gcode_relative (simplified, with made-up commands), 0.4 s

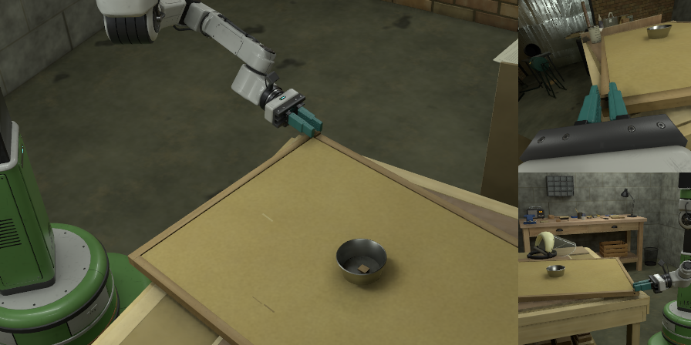R 709 -169 52, 53 -83 -15, -84 -54 0, 18. Camera 352 -1715 1258, 10 76 -64, 98 -20 -8

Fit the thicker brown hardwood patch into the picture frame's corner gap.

G91 G1 X0.1 Y-0.4 Z-0.4 A0.0 B-0.1 C0.1 S29.1
